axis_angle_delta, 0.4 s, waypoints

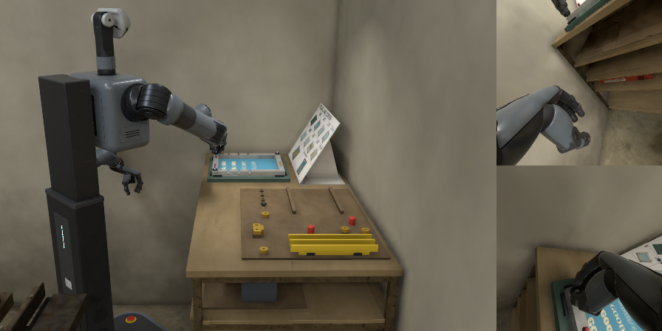R 643 88 944, 0 0 -100, 100 4 0, 12, tips 17 33 122, 25 62 125, 6 61 125, -14 43 56. L 290 261 788, 1 0 -100, -100 0 -1, 30, tips 17 -24 124, 26 -70 125, 6 -70 125, -13 -41 66. Base. Camera -865 -1546 1597, 69 65 -31, 69 -72 1

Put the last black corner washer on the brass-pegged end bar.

right position: -2.3 -5.1 2.6; rotation: 0.00 -0.10 -1.00 0.9; gripper: 4.3; thumb: 0.0 -1.6 0.1; index: 0.1 1.5 0.0; middle: 0.0 1.4 0.0; ring: 0.0 -0.3 0.8
left position: 0.0 0.0 0.0; gripper: 3.0; thumb: 0.0 0.0 0.0; index: 0.0 0.0 0.0; middle: 0.0 0.0 0.0; ring: 0.0 0.0 -0.1
base: 0.0 0.0 0.0
